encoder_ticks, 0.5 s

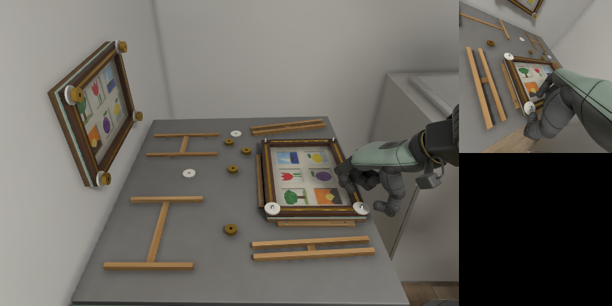R joints -32 -4 129 -29 -98 39, 471 143 830, 2 -1 -100, 95 -32 2, 26, tips 22 25 129, 22 87 130, 8 52 89, -13 49 80. Torso joints 583. Base. Camera 416 686 1306, 47 -66 -58, -83 -55 -4
1684,2006,3521,1720,932,2494,26,22,25,129,22,87,130,8,52,89,-13,49,80,583,0,0,2048

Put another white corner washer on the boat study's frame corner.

1678,2007,3524,1720,927,2492,26,22,25,129,22,87,130,8,52,89,-13,48,79,583,1,0,2043
